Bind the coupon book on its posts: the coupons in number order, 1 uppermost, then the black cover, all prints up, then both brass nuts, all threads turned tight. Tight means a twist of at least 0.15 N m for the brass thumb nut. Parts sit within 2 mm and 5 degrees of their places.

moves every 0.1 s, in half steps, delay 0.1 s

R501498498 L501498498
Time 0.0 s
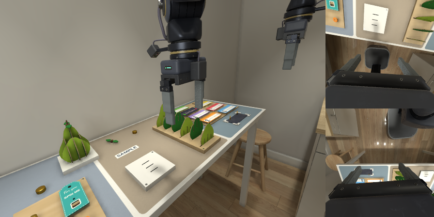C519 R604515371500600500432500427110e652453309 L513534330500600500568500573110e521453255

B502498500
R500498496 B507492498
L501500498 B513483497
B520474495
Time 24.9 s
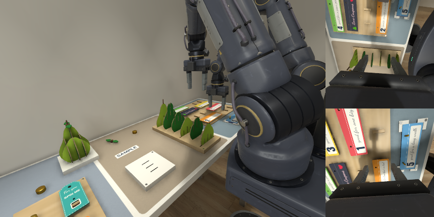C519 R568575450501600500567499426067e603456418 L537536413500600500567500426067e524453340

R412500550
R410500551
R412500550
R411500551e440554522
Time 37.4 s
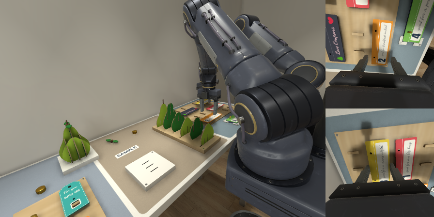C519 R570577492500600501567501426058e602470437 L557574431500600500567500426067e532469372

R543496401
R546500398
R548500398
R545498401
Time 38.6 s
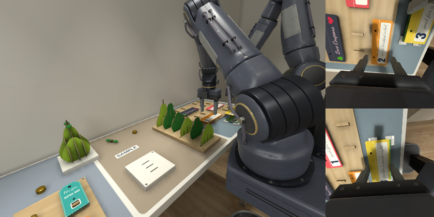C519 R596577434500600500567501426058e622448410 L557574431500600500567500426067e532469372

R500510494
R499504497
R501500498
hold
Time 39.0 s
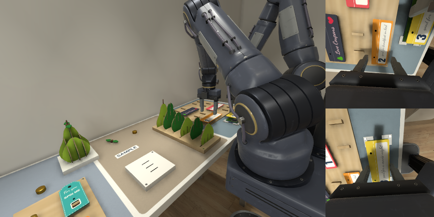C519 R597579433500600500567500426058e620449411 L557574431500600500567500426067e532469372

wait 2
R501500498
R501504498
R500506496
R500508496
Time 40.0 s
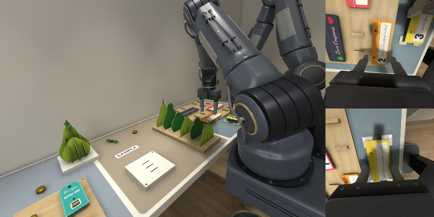C519 R597582433500600500567500426058e617450414 L557574431500600500567500426067e532469372

R501504496
R501504503
R500502500
R500502494
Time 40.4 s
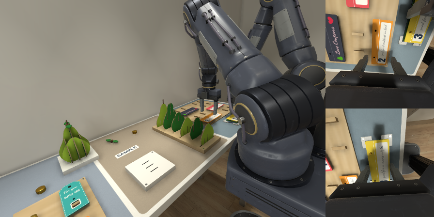C519 R597583433500600500567500426058e616451414 L557574431500600500567500426067e532469372

R500500496
R499500502
R500500504
hold
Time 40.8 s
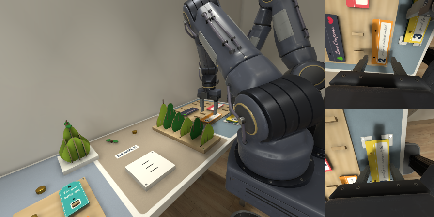C519 R597584433500600500567500426058e615451415 L557574431500600500567500426067e532469372

hold
R500500500500500500510 L509500505
R500498500500500500509 L518504514
R501488498 L524514520
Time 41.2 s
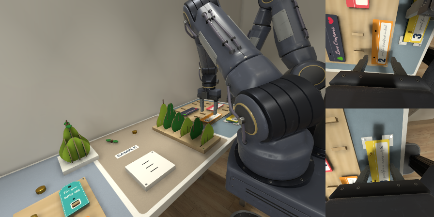C519 R597584433500600500567500426058e615451415 L557574431500600500567500426067e533470372

R501476498 L524522520
R501462498 L516524513
R501452498 L509522505
R500458496 L503514499
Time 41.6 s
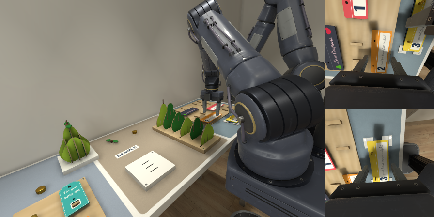C519 R598579433500600500567500426067e621449412 L562579436500600500567500426067e536474377

R499470497
R499484497 L499500497
hold
hold
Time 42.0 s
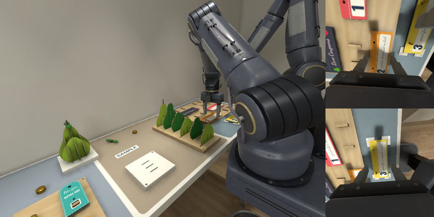C519 R597573433500600500567500426067e629447407 L562581436500600500567500426067e537475378

hold
hold
R501498498 L499504497
L499510497
L499512497
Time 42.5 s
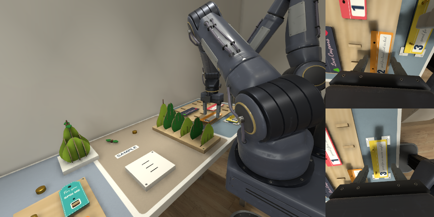C519 R597573433500600500567500426067e629447407 L562581436500600500567500426067e537475379

L499510497
L499506497
hold
hold
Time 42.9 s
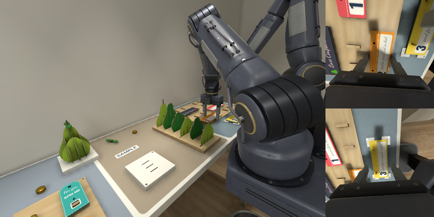C519 R597573433500600500567500426067e629447407 L562583436500600500567500426067e537476379

L501498498500500500481
hold
hold
hold
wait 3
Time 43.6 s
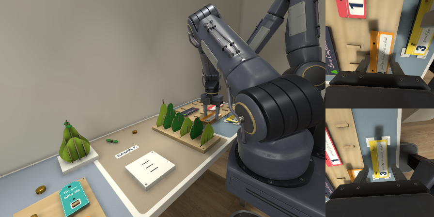C519 R597573433500600500567500426067e629447407 L562583436500600500567500426058e537476380

R496500509
R491500524
R483500545
R477502566500498500500
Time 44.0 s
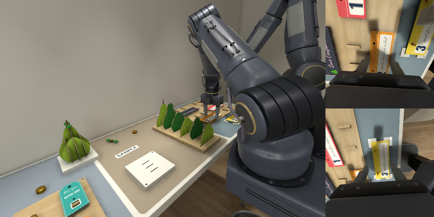C519 R596573437500600500567500426067e625448410 L562583436500600500567500426058e537476380

R472504579e453518538 L499488497
R469504587502498501500e452522541 L503476497
R470502589 L515464495
R470502589 L532460495
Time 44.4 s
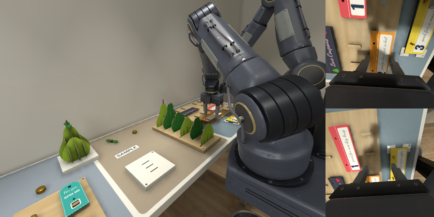C519 R590574453500600500568500427067e618451417 L562581436500600500567500426058e537475379

R470502587500498500500 L559472493
R472504577 L580490492
R479512559502498501500 L592498490
R486522535 L594500489
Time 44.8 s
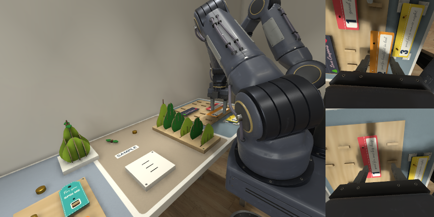C519 R584575472500600499569499428067e611458427 L574576435500600500567500426058e543473378

R493524517 L588500489
R498520506 L572500491
R498512499 L552504494
L527510496
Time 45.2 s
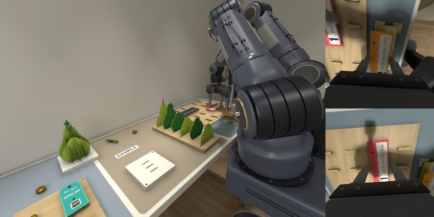C519 R582580478500600500569500428067e608463432 L593576433500600500567500426058e555474380

L514512497
L505510498
L501508496
hold
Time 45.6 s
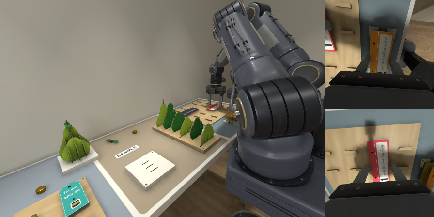C519 R582581478500600500569500428067e607463432 L597578433500600500567500426058e558476381

hold
hold
L499500497
L499502497
L499506497
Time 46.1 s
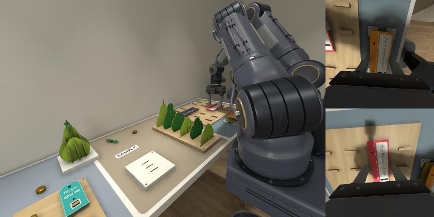C519 R582580478500600500569500428067e607463432 L597579433500600500567500426058e558476381

L501508498
L501508498
L501508498
L500510496
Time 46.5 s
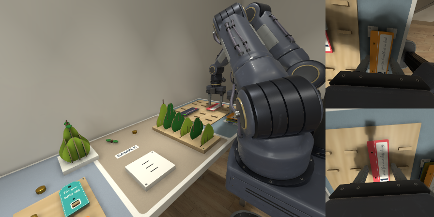C519 R582580478500600500569500428067e607463432 L597581433500600500567500426058e558477382

L498508493
L500506496
L500504500
hold
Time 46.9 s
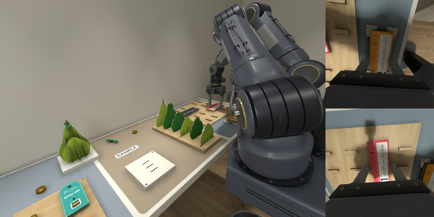C519 R582580478500600500569500428067e607463432 L597583432500600500567500426058e559478383

L500502496
L500502496
L499500502
L500498504
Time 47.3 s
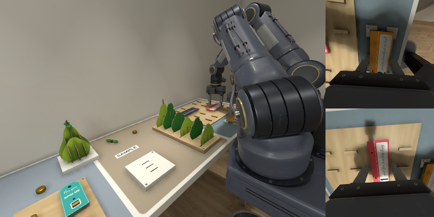C519 R582580478500600500569500428067e607463432 L597584432500600500567500426058e559478383

L499498502
hold
hold
R501504498
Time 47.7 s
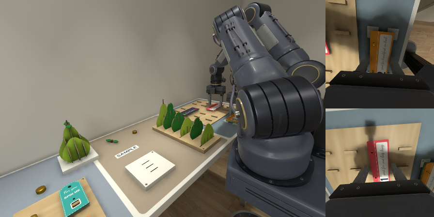C519 R582580478500600500569500428067e607463432 L597584433500600500567500426058e559478383

R501508498
R499510497
R500510496
hold
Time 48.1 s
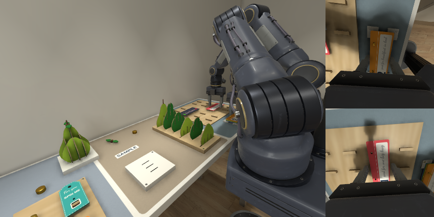C519 R582583478500600500569500428067e607464433 L597584433500600500567500426058e559478383

R501500498
hold
R499498497500500500481 L501498498500500500510
R499498497 L501498498500500500509
hold
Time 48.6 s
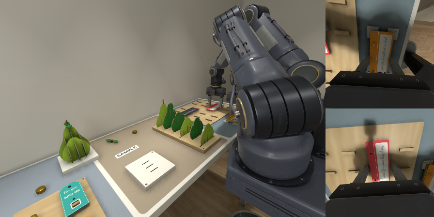C519 R582583478500600500569500428067e607465433 L597584433500600500567500426058e559478383

hold
hold
hold
L499492497
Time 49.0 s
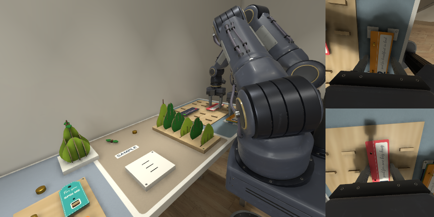C519 R582583478500600500569500428058e607465433 L597584433500600500567500426067e559478383

L499480497
R499492497 L495466496
R499480497 L485454494e476478484
R502468490 L461458489
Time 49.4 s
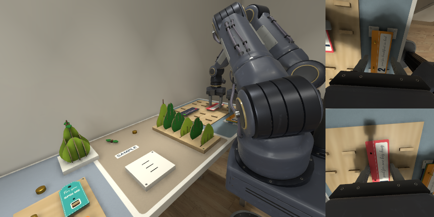C519 R582582478500600500569500428058e607464433 L596578433500600500567500426067e558476382

R508460475 L429476483
R517464451e520466460 L404492482
R524480426500502500500 L394498487
R528496410 L394498502
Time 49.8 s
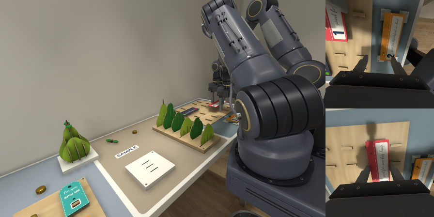C519 R585575471500600500569500428058e610459427 L580574430500600500567500426067e547471377

R532500407500502500500 L400500526
R532500407 L408500550
R531500409501502498500 L421502566
R529500408 L425502578
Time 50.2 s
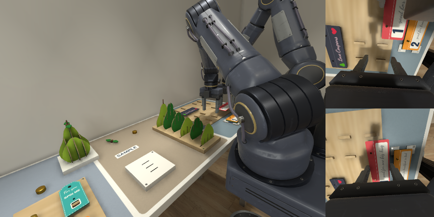C519 R591576451500600501568501427058e617452418 L559574438500600500567500426067e535473376

R525498418498502499500 L431502578
R521502435 L434500577
R515506456 L434500575502500501500
R507510477 L446506563
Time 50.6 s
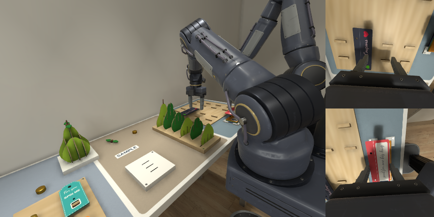C519 R597576435500600500567500426058e623448410 L543575456500600499567499426067e530485384

R504512489 L462516543
R502512494 L480522524
L493524508
R499500497 L497518501
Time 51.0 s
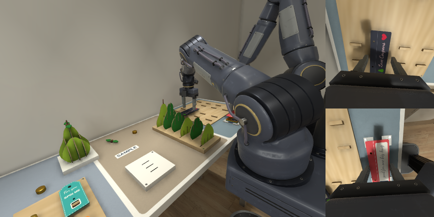C519 R597579433500600500567500426058e621448411 L536579464500600500567499426067e530496389

hold
L501500498
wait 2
R501500498
R501502498
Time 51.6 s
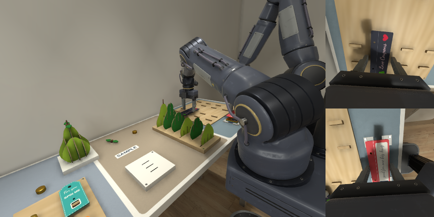C519 R597579433500600500567500426058e620449411 L536581465500600500567500426067e530498390

R500506496
R500508496
R501508498
R501508498
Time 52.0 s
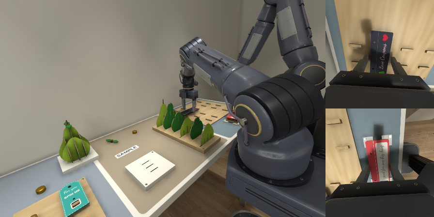C519 R597581433500600500567500426058e619449412 L536581465500600500567500426067e530498390

R500508496
R498508493
R500506496
R500504500
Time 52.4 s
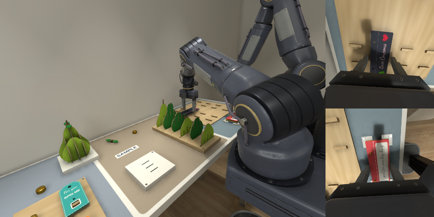C519 R597583433500600500567500426058e616450414 L536581465500600500567500426067e530498390

hold
R501502496
R501502496
R500500500
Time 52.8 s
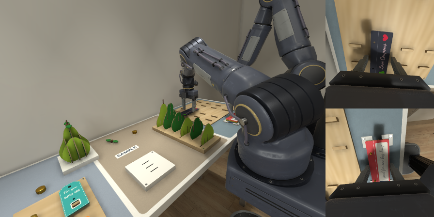C519 R597583433500600500567500426058e616451414 L536581465500600500567500426067e530498390

R501500503
R501500503
hold
hold
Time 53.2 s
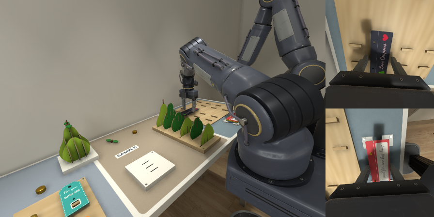C519 R597583433500600500567500426058e616451415 L536581465500600500567500426067e530498390

hold
R500498500
R499498497
R499500491
hold
R501500498
R500500504
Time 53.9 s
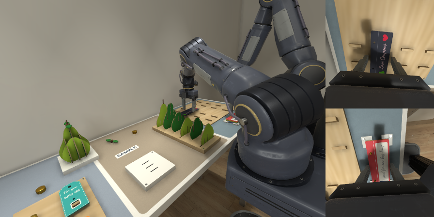C519 R597583432500600500567500426058e616451414 L536581465500600500567500426067e530498390

hold
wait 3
R500498500
R500498496
R499498491
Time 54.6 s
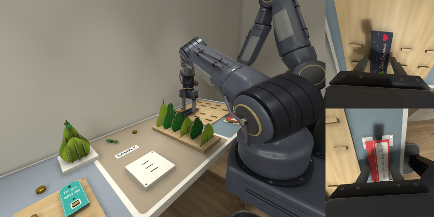C519 R597583433500600500567500426058e616451415 L536581465500600500567500426067e530498390

R500500494
R500500500
R500500504
hold
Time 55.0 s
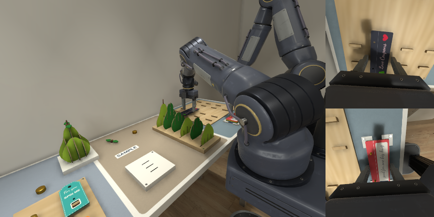C519 R597583433500600500567500426058e616451415 L536581465500600500567500426067e530498390

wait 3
R501498498
R500498496
R498498493
R500500494
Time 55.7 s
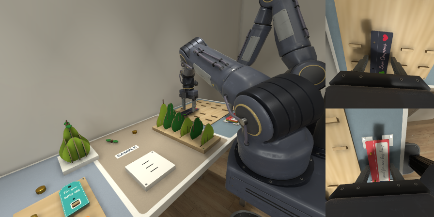C519 R597583433500600500567500426058e616451415 L536581465500600500567500426067e530498390

R502500501
R501500503
hold
R500500500
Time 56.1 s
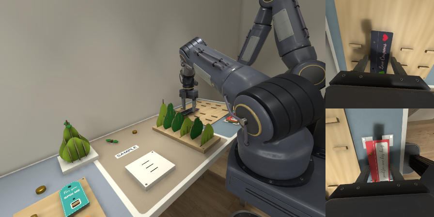C519 R597583433500600500567500426058e616451415 L536581465500600500567500426067e530498390

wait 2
L501504498
L501510498
L499512497
L499510497
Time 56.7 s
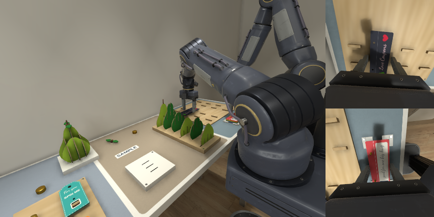C519 R597583433500600500567500426058e616451415 L536582465500600500567500426067e531498390

hold
hold
R500500500502500501510 L501500498500500500481
R500500500500500500509
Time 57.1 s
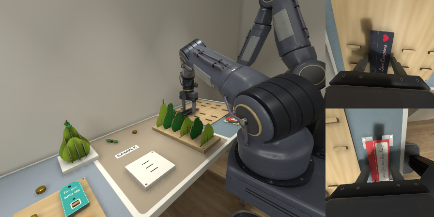C519 R597583433500600500567500426058e616451415 L536583465500600500567500426067e530499391

hold
hold
hold
hold
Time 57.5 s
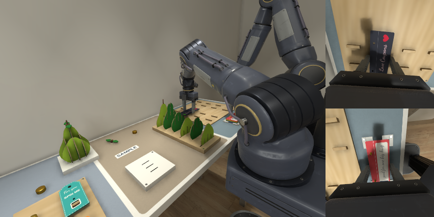C519 R597583433500600500567500426058e616451415 L536584465500600500567500426058e530499391

hold
hold
hold
hold
R499496497 L499496497
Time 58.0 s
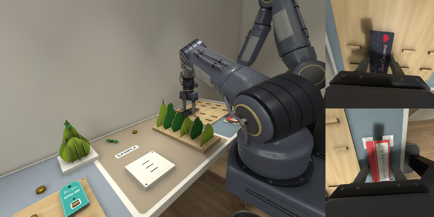C519 R597583433500600500567500426067e616451415 L536584465500600500567500426058e530499391

R501484498e505492482 L499484497
R502470501e522486472 L504470495
R504452506e549482468 L523460485
R510440519 L544460474
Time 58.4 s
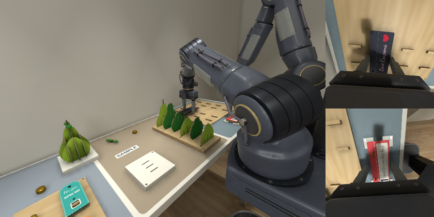C519 R597580434500600500567500426067e618449412 L536581465500600500567500426058e531498390

R521434540 L570474463
R530434561 L587492452
R535434571 L596500447
R536434574 L596500447
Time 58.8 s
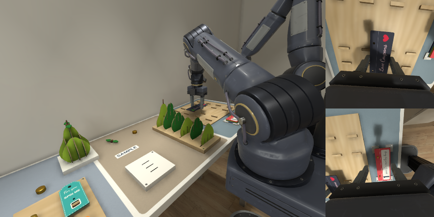C519 R602567442500600500567500426067e634447406 L550575457500600500567500426058e535487386

R536436574 L595498449
R537436576 L597498448
R537436576 L596500447
R535436576 L596500447
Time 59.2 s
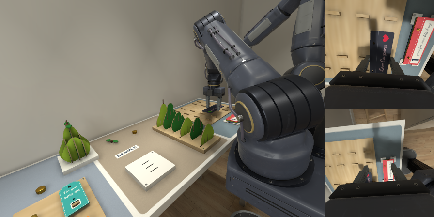C519 R610553459500600499567500426067e641447405 L571576446500600500567500426058e543479383

R533438571 L592500450
R531444564 L585500453
R522460547503500499500 L563502464
R513476527 L538506478
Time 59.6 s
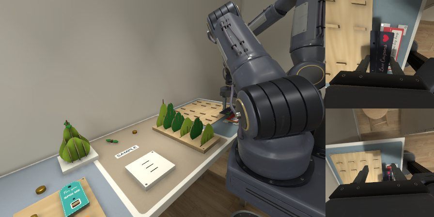C519 R618538477500600500567500426067e638448408 L593576435500600500567500426058e556475381

R505488510 L518512486
L509514493
L503510497
hold
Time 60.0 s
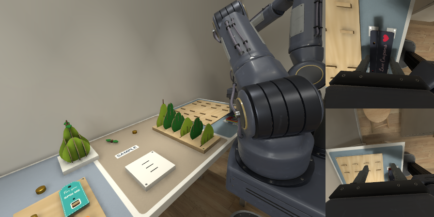C519 R619536479500600500567500426067e637448409 L597579433500600500567500426058e558476381

hold
hold
L499500497
L499502497
L499506497
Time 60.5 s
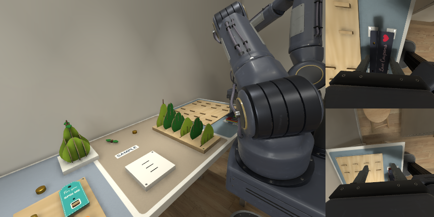C519 R619537479500600500567500426067e637448409 L597580433500600500567500426058e558476382

L499506497
L499506497
L499506497
L499506497
